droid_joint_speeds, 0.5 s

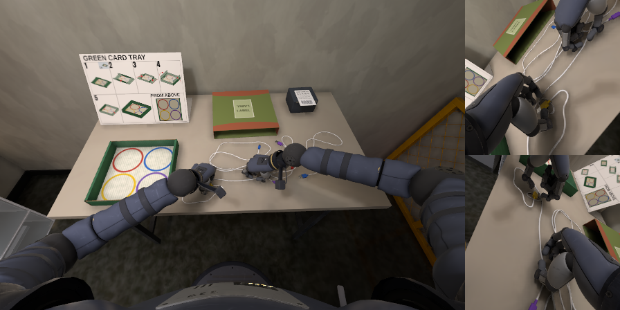R joints 55 39 -90 90 76 -33 -23, 485 -87 796, 0 0 -100, 35 94 0, 2, tips 18 34 106, 18 60 108, 6 43 74, -10 40 67, -21 39 60. L joints 21 33 -56 112 11 -67 43, 451 87 817, 0 1 -100, -95 32 0, 13, tips 17 -27 107, 17 -67 108, 6 -43 74, -10 -40 65, -21 -39 59. Torso joints 763. Base. Head 0 54. Camera 122 0 1464, 58 0 -81, 0 -100 0

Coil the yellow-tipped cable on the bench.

[0.00, 0.00, 0.00, 0.01, 0.00, 0.00, 0.01, 0.97, 0.000, 0.000, 0.000, 0.000, 0.000, 0.000, 0.000, 0.000, 0.000, 0.000, 0.000, 0.000, 0.000, 0.000, 0.000, 0.58, 0.27, -0.45, -0.30, 1.51, 0.65, -1.80, 0.93, 0.000, -0.001, -0.002, 0.001, 0.003, -0.001, 0.001, 0.000, -0.004, -0.001, 0.000, -0.003, 0.000, 0.001, -0.004, -0.002, 0.000, 0.000, 0.000, 0.00, 0.00]
